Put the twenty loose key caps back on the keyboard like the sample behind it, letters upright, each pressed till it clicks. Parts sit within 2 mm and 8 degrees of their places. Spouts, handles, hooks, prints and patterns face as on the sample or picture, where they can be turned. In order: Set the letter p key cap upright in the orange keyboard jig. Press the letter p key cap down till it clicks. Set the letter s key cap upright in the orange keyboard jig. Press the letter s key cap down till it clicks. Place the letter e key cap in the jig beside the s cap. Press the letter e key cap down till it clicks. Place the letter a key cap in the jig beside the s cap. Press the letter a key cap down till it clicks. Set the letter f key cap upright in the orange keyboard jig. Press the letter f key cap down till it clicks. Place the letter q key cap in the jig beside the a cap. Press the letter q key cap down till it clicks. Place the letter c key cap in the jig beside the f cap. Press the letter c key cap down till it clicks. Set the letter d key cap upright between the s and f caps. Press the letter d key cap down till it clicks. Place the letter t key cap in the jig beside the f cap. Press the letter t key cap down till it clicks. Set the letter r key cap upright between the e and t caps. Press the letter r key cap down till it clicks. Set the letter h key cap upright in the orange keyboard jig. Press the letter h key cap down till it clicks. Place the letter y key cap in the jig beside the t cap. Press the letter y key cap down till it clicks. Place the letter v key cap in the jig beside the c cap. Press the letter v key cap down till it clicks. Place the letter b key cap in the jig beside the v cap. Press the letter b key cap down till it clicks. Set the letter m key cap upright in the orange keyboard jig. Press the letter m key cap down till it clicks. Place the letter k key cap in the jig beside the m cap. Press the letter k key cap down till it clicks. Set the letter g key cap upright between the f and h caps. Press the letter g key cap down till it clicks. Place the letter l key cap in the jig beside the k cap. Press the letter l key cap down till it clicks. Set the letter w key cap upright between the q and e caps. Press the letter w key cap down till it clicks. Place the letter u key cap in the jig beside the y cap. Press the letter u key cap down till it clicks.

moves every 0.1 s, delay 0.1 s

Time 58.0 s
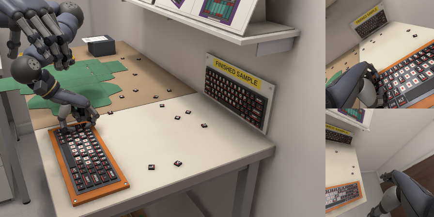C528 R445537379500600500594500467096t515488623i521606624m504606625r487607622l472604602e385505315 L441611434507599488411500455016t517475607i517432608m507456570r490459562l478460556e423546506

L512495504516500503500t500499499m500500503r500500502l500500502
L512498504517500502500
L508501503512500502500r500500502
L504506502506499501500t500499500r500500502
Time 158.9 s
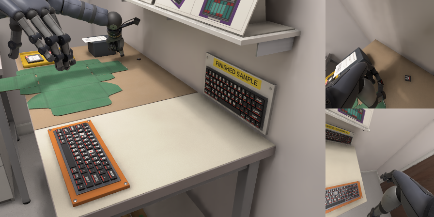C528 R445537379500600500594500467096t515488623i521606624m504606625r487607622l472604602e386506316 L451609597513599504525500403003t518467606i519441608m506457571r490460563l479461557e383536538

L498488442500529499500m500500497l500500498e452493511
L497495436499533500500m500500497r500500497l500499498e457497507
L497500431499535501500
L496501430499536500500m500500497r500499498l500499498
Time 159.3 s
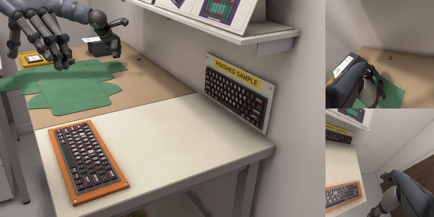C528 R445537379500600500594500467096t515488623i521606624m504606625r487607622l472604602e386506316 L450605572513599498482501402003t518467606i519441608m506457568r490460560l479460554e363533543

L497501429499536500500
L496501430499536501500
L497501429499536501500m500499499r500499499l500499499e487496500
L497502430499536500500e492498500
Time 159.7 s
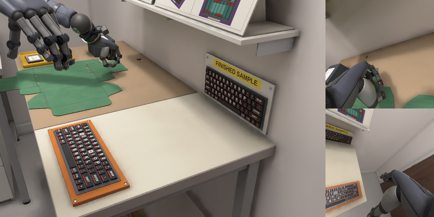C528 R445537379500600500594500467096t515488623i521606624m504606625r487607622l472604602e386506316 L449605542510599492435501424003t518467606i519441608m506457565r490459558l478459553e353530543

L497502430499536500500e499497500
L497501429499536501500e507498500
L497501428499536501500
L497501429499536500500
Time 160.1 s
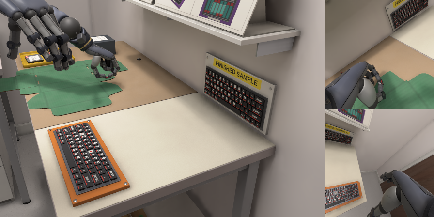C528 R445537379500600500594500467096t515488623i521606624m504606625r487607622l472604602e386506316 L447605516505599488408500460004t518467606i519441608m506456565r490459558l478458552e353529543

L497501429499535500500
L497501430499535501500
L497501430499535501500
L497500429499536500500
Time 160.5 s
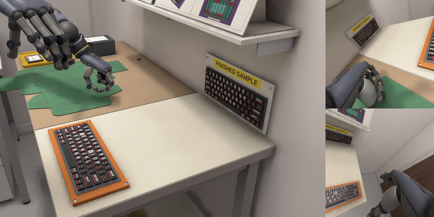C528 R445537379500600500594500467096t515488623i521606624m504606625r487607622l472604602e385506316 L446605482497599487402499518004t518467606i519441608m506456565r490459558l478458552e364529542

L497500429499536500500
L497501429499535500500
L497505430499534500500
L496509433500534500500e558518471
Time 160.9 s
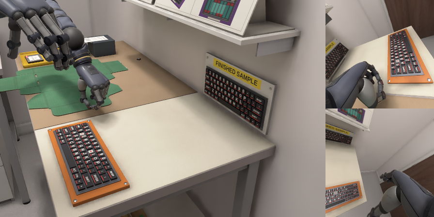C528 R445537379500600500594500467096t515488623i521606624m504606625r487607622l472604602e385506316 L445605456491599489420500560004t518467606i519441608m506456565r490459558l478458552e384535538

L497510443500529500500
L498508458500521499500
L498507476499512500500
L499503491
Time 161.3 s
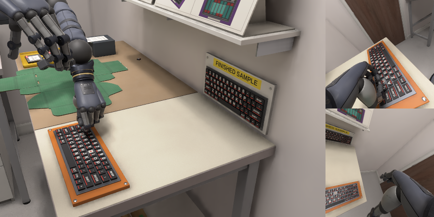C528 R445537378500600500594500467096t515488623i521606624m504606625r487607622l472604602e385506316 L443610430487599494453499588004t518467606i519441608m506456565r490459558l478458552e405542526

L499500499
hold
hold
hold
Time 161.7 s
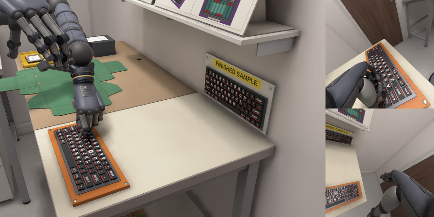C528 R445537379500600500594500467096t515488623i521606624m504606625r487607622l472604602e386506316 L443610429487599493454500589004t518467606i519441608m506456565r490459558l478458552e407543524

L499503500t500498499r500499500
L499506501t500499500i500501500
L499506500t500501500i500499500r500501500
L500504500501500499500t500502500i500497500r500501500
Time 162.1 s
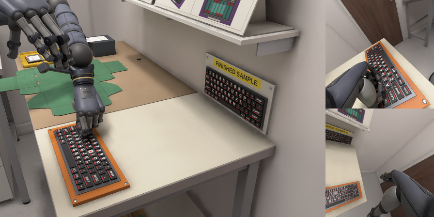C528 R445537379500600500594500467096t515488623i521606624m504606625r487607622l472604602e385506316 L443612430487599493454500589004t518467607i519441608m506456565r490458558l478458552e407543524

Lt500504501i500496500
Lt500505501i500495500
L500498500t499508501i498491500m500501504r500500502l500501501
L500495499500500499500t499509501i498491500m500500506r500501506l501503503
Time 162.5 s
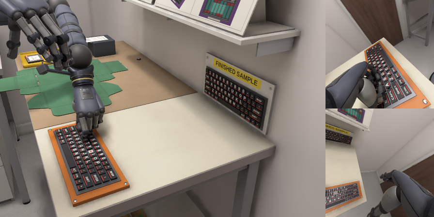C528 R445537379500600500594500467096t515488623i521606624m504606625r487607622l472604602e385506316 L443612429488599494454500589009t518470607i519437608m506456565r491459558l478459552e407543524

L503494494501499491500t499505500i499495500m500500506l500501503
L505496488503499484500t500500499i499500500m500500505l501502503
L504498487503500484500t500497499i500502500m500500504r499500503l500500502
L503500490502500488500
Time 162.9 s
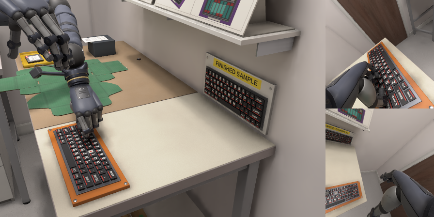C528 R445537379500600500594500467096t515488623i521606624m504606625r487607622l472604602e385506316 L445610427500600496454503589018t517477607i517430608m506456571r491460563l478461555e408544524

L502505496501500493500l500500502
L501509499r500500501
L500510500l500500502
L499511500
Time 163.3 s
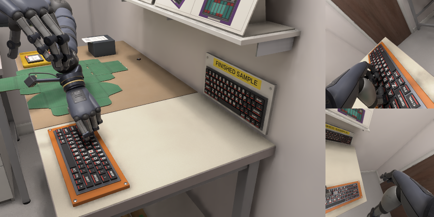C528 R445537379500600500594500467096t515488623i521606624m504606625r487607622l472604602e385506316 L446612425512599498455507589014t517474605i517432608m506456574r490460565l478461558e409546522

L500511500l500500502
Lt501501502
hold
Lt501501503
L500509500t501502503
L500505500t501502504
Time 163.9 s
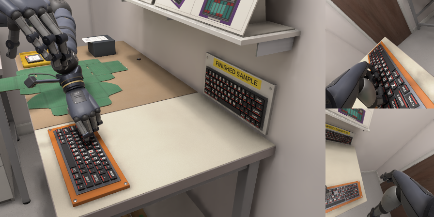C528 R444537379500600500594500467096t515488623i521606624m504606625r487607622l472604602e386506316 L446612425512599498455507589014t516473604i517432607m506456574r490460566l478461560e409546522

L500500500
L500493501t502502504
L500487502500499501500
L501485510503496502500t501500500
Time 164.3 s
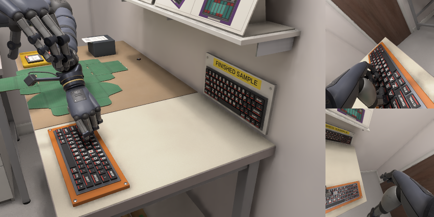C528 R445537378500600500594500467096t515488623i521606624m504606625r487607622l472604602e385506316 L446611425511599499454506589016t517475608i517432608m506456574r490460566l478461560e409545522

L504488522505492504500t499499498
L507492539503485504500
L509494553501480503500
L509497562499477502500
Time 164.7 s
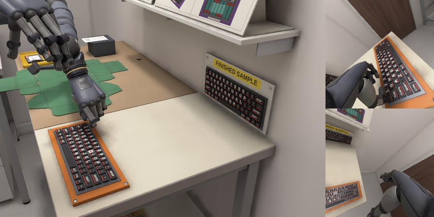C528 R445537378500600500594500467096t515488623i521606624m504606625r487607622l472604602e385506316 L448606434506600504444500583015t517475607i517432608m506456574r490460566l478461560e404542526

L510499565498476502500
L510500566498476501500
L510500565499476501500
L510500565499476501500
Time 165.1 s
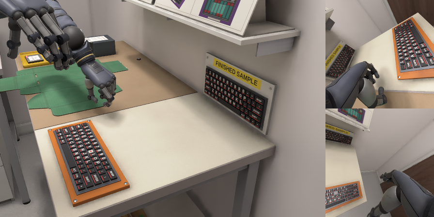C528 R445537379500600500594500467096t515488623i521606624m504606625r487607622l472604602e385506316 L452605465502600503416500555015t517474607i517432608m506456574r490460566l478461560e385536537

L510500565498476501500e467491510
L510500566498476501500e470494507
L510499565498476501500e475495505
L510500565498476501500e481495503
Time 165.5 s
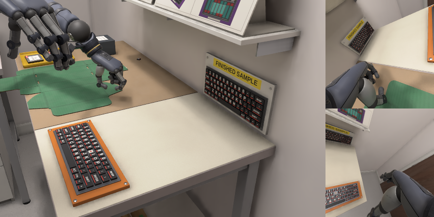C528 R445537379500600500594500467096t515488623i521606624m504606625r487607622l472604602e385506316 L456605492500600500403500522015t517474607i517432608m506456574r490460566l478461560e371531541

L510500565498476500500e484496502
L510500565498476499500e489497501
L510500565498476499500e492500501
L510499565498476499500
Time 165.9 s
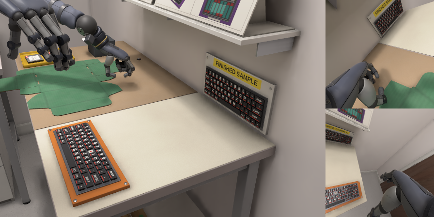C528 R445537379500600500594500467096t515488623i521606624m504606625r487607622l472604602e385506316 L460605520501600496401500487015t517474607i517432608m506456574r490460566l478461560e364529542

L509499565498476500500
L509500565498476500500
L509500564499476499500
L510500564499476498500
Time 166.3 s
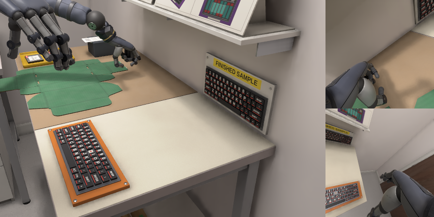C528 R445537379500600500594500467096t515488623i521606624m504606625r487607622l472604602e385506316 L463605545502600493410499457015t517474607i517432608m506456574r490460566l478461560e364529542

L510500564499476498500
L510501565499476498500
L509504564499476498500
L509510559499478499500
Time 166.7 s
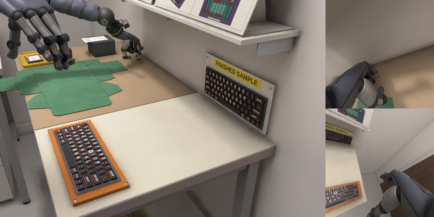C528 R445537379500600500594500467096t515488623i521606624m504606625r487607622l472604602e385506316 L467605572508599492430500428015t517474607i517432608m506456574r490460566l478461560e372531541

L508516554500479499500
L507517543501483499500
L506515532501488499500
L504510518501493499500
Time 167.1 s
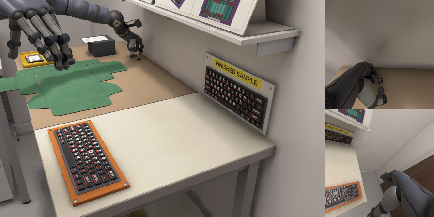C528 R445537379500600500594500467096t515488623i521606624m504606625r487607622l472604602e385506316 L471611597512599494457499410015t517474607i517432608m506456574r490460566l478461560e388537536

hold
hold
hold
L500506500500500500500t500499500i500502500
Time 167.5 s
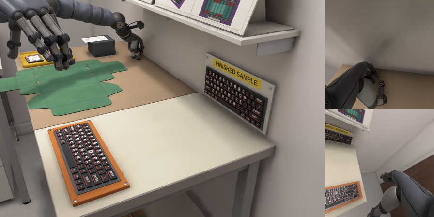C528 R445537379500600500594500467096t515488623i521606624m504606625r487607622l472604602e385506316 L471613600513599495460500408015t517474607i517432608m506456574r490460566l478461560e394541533

L500512500t501495500i501505500
L501511500
L500506501t500496500i500505500
L500502500500499500500i500505500
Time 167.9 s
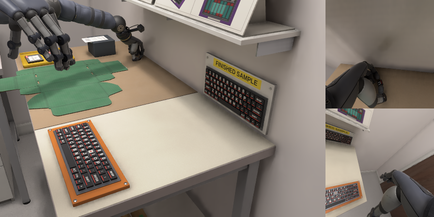C528 R445537379500600500594500467096t515488623i521606624m504606625r487607622l472604602e386506316 L472617600513599495461500408009t518470606i518436608m506456574r490460566l478461560e396543532

Li501505500
Lt500498500i501505500
L500500500t500497500i501505500
L500496500t500499500i499500500
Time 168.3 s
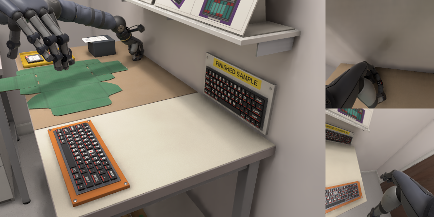C528 R445537379500600500594500467096t515488623i521606624m504606625r487607622l472604602e386506316 L471617600513599495461500408005t518469606i519441608m506456574r490460566l478461560e397544531

L499491498500501500500t500499499i500502499m500500499r500500499l501500499
L499482489500504500500t500498498i500503497m500500497r500500497l501500497
L497475478500508500500
L496476463500513500500t500496498i501505498m500500497r500500497
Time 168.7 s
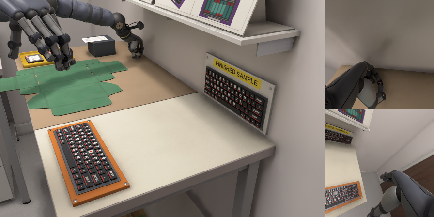C528 R445537379500600500594500467096t515488623i521606624m504606625r487607622l472604602e386506316 L471613598512599494459500409004t517468606i518441608m506456573r490460565l479461559e393540534

L495482451500517500500m500500497r500500497l501499497e457485517
L495490441499520500500m500500497e461491513
L494497436499522500500m500500497r500500497e466493509
L494500434499523500500m500500497r500499498l500500498e474495506
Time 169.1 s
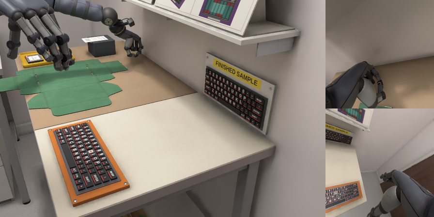C528 R445537379500600500594500467096t515488623i521606624m504606625r487607622l472604602e385506316 L469605576511599492436501423004t518467607i518441608m506456568r490460561l479460555e376534540

L493501433499523500500
L494501433499523500500m500500497r500499498l500499498
L494501433499523501500
L494501433499523501500
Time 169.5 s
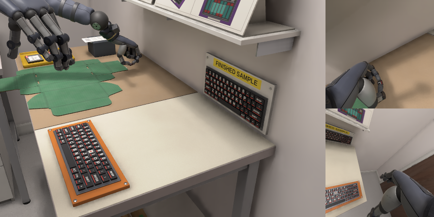C528 R445537379500600500594500467096t515488623i521606624m504606625r487607622l472604602e386506316 L467605551508599489417501444004t518467607i518441609m506456566r490459559l479460553e366531542

L494501433499523501500m500499500r500499499
L494501433499523500500e502502500
L494500433499523500500e507504499
L494500434499523500500e510504499
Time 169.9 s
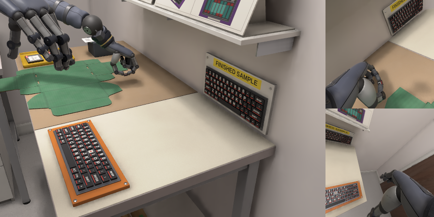C528 R445537379500600500594500467096t515488623i521606624m504606625r487607622l472604602e386506316 L464605520503599487402500479004t518467607i518441609m506455565r490458557l479459552e365531542

L494500434499523501500
L494500433500523500500
L493501434500522500500
L493500434499522500500
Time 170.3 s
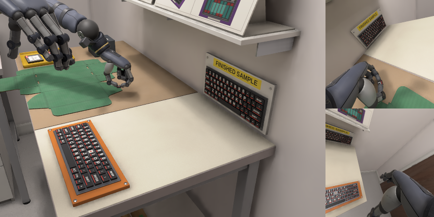C528 R445537379500600500594500467096t515488623i521606624m504606625r487607622l472604602e386506316 L461605491499599487401500512004t518467607i518441609m506455565r490458557l479459552e372532541

L494500434499522501500
L494500434500523500500
L494500434500523500500
L493500433499522500500
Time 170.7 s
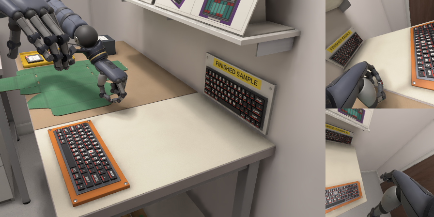C528 R445537379500600500594500467096t515488623i521606624m504606625r487607622l472604602e386506316 L459605463494599488410500544004t518467607i518441609m506455565r490458557l479459552e385535537

L494500433499522500500
L493501434500522500500e545510470
L493502434500523500500e545507466
L494505436500522500500e543507462
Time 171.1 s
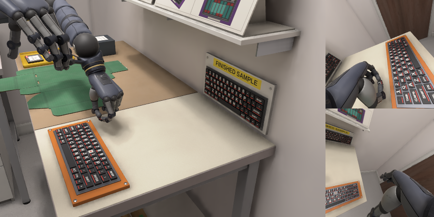C528 R445537379500600500594500467096t515488623i521606624m504606625r487607622l472604602e386506316 L456606438490599490427500568004t518467607i518441609m506455565r490458557l479459552e403540527

L494509439500521500500
L495510451500516500500
L496508466499511500500
L498505482499506500500
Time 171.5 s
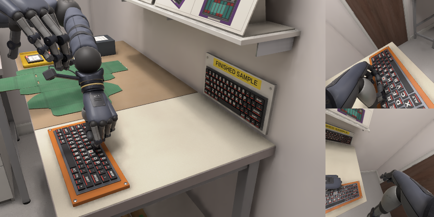C528 R445537378500600500594500467096t515488623i521606624m504606625r487607622l472604602e385506316 L454609412488599494452499587004t518467607i518441609m506455565r490458557l479459552e420544511

hold
hold
hold
L499502500t500498499
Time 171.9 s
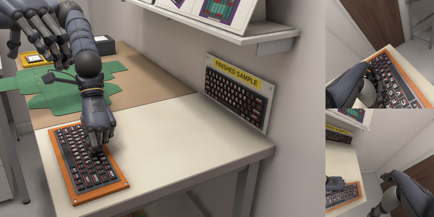C528 R445537379500600500594500467096t515488623i521606624m504606625r487607622l472604602e386506316 L454610409487599494455500589004t518467607i518441609m506455565r490458557l479459552e423545507

L499504500499499499500t500499500i500502499
L499505501t500501500i500499500
L500504501500499500500t500502500i500498500
Lt500503500i500496500
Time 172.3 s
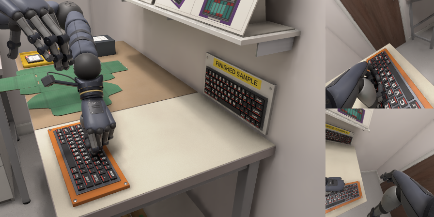C528 R445537379500600500594500467096t515488623i521606624m504606625r487607622l472604602e386506316 L453612409488599493454501589005t518468607i518441608m506455565r490458557l479459552e422546507

L500500500t500505500i500495500
L500497500t499508500i498490500m500501504r500500502l500501502
L500494499500500498500t499508500i498491499m500501506r500500504l500501503
L503494494502500491500t500503500i499495500m500500506r500501503
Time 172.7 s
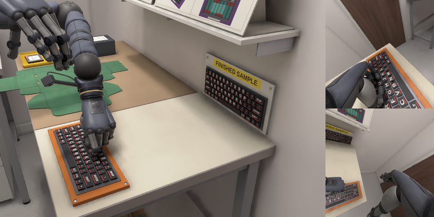C528 R445537379500600500594500467096t515488623i521606624m504606625r487607622l472604602e386506316 L453612409488599493454500589012t518473606i518436608m506455565r490458558l479459553e422546507

L505496488503499484500t500499500i500499500m500500505r500503504
L505498487503499484500i500502500m500500504r500502504l500500502
L503501491502500488500
L502505496501500493500
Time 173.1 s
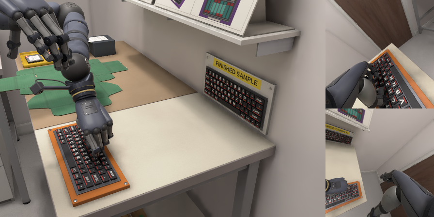C528 R445537379500600500594500467096t515488623i521606624m504606625r487607622l472604602e386506316 L456610405505600497453505588016t517475606i517431608m506456573r491461563l479460555e424546505

L500509499r500499501l500500502
L500510500r500499501
L500511500r500499501l500500502
L500511500
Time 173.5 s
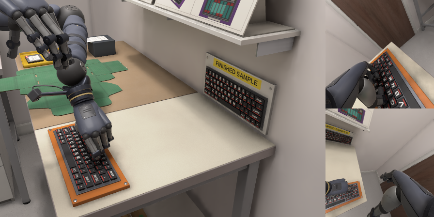C528 R445537379500600500594500467096t515488623i521606624m504606625r487607622l472604602e386506316 L456612404512599498454508588015t516474605i517432608m506456574r490460565l478460558e424548504

hold
Ll501501501
Lt501501503
L501509500t502501503e501499499
L501505500
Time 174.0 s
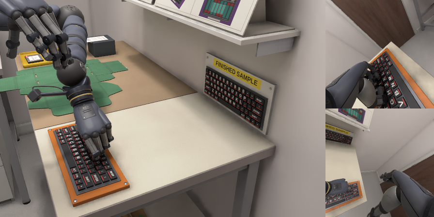C528 R444537379500600500594500467096t515488623i521606624m504606625r487607622l472604602e386506316 L456612405512599498454508588014t516473604i517432607m506456574r490460566l479461560e424549504

L501499500t502502504i500500501
L500493500
L500484500499500502500
L501472501498500510500t499500500
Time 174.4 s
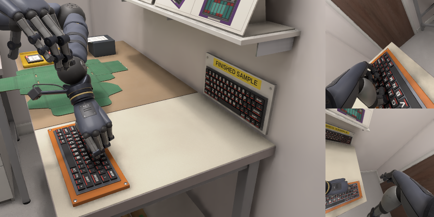C528 R445538378500600500594500467096t515488623i521606624m504606625r487607622l472604602e385506316 L456610404511599498454507588016t518475608i517432608m506456574r490460566l479461560e424547504

L502462501497500519500t499499498i500500499e500490503
L502466500496501519500e500499500
L500484500497501511500
hold
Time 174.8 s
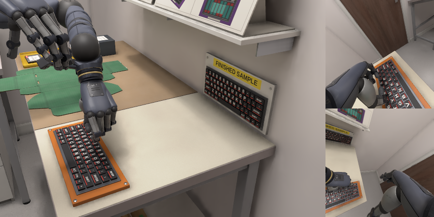C528 R445537379500600500594500467096t515488623i521606624m504606625r487607622l472604602e385506316 L456597404489599493453501588015t517474607i517432607m506456574r490460566l479461560e424544505

L500500500
hold
hold
hold
